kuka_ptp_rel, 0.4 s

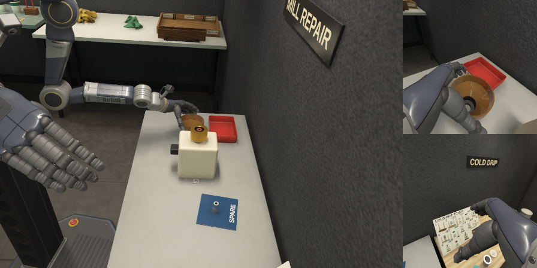R joints 84 60 -42 131 53 -92 65, 426 -358 502, 57 25 -78, 69 -67 28, 96, tips 15 -12 123, 21 106 124, 4 106 125, -13 107 122, -28 104 102. L joints 32 -10 -16 93 -31 -33 94, 485 342 103, 69 -15 -71, -21 -98 0, 96, tips 14 26 116, 21 -123 114, 3 -118 118, -13 -119 115, -28 -115 95. Torso joints 703. Base. Camera 632 -660 800, -8 80 -60, 99 15 7

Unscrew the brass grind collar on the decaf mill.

L: PTP_REL {A1 -1.17, A2 -2.42, A3 2.35, A4 9.80, A5 6.31, A6 -5.89, A7 -9.33}
L: SET_thumb({thumb_x 2.6, thumb_y -1.4, thumb_z 0.1})
L: SET_index({index_x 0.0, index_y 0.9, index_z 0.7})
